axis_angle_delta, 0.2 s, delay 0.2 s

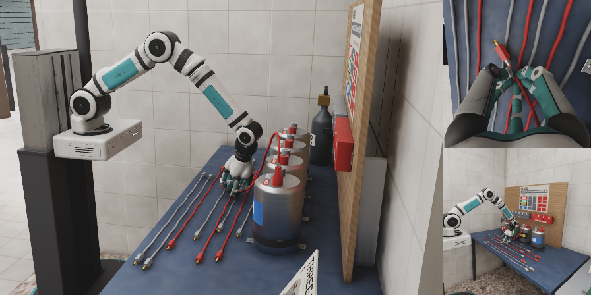R 586 38 28, -26 25 -93, 67 -65 -36, 16, tips 0 -17 146, 12 -4 145, 10 12 146, -10 12 146, -14 -5 145. Base. Camera 868 -1380 635, -21 93 -29, 97 23 0

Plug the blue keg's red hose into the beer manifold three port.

position: -0.3 0.3 2.1; rotation: 0.58 0.51 -0.64 2.4; gripper: 0.1; thumb: 0.0 0.3 -0.1; index: -0.2 0.1 -0.1; middle: -0.3 -0.2 -0.1; ring: 0.2 -0.2 -0.1; little: 0.1 0.0 0.0
base: 0.0 0.0 0.0
